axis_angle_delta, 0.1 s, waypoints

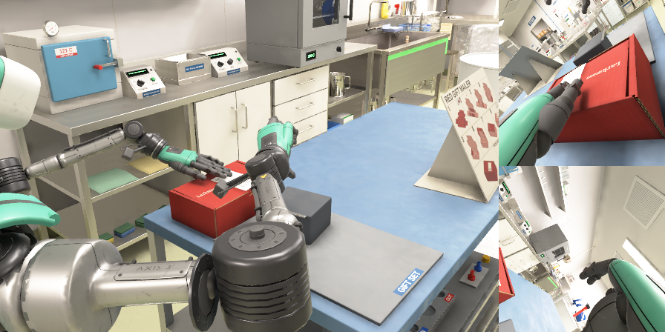R 663 -117 1059, 81 20 -55, 33 63 71, 90, tips 15 -6 124, 24 99 125, 6 99 125, -10 40 66, -21 39 59. L 628 166 889, 18 -26 -95, -51 80 -31, 29, tips 56 -104 75, 27 -145 96, 0 -151 105, -18 -143 101, -40 -122 85. Base. Camera -39 -722 1424, 64 66 -39, 70 -71 -3

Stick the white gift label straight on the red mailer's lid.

right position: 0.2 -0.1 -0.1; rotation: 0.36 0.93 0.12 0.1; gripper: 8.9; thumb: 0.0 0.0 0.0; index: 0.0 0.0 0.0; middle: 0.0 0.0 0.0; ring: 0.0 0.0 0.0; little: 0.0 0.0 0.0
left position: 0.2 -3.4 -0.8; rotation: 0.66 0.74 0.13 2.7; gripper: 2.5; thumb: 0.0 -0.1 0.0; index: 0.0 0.1 0.0; middle: 0.0 0.3 0.2; ring: -0.1 -0.4 -0.6; little: 0.0 0.1 0.0
base: 0.0 0.0 0.0
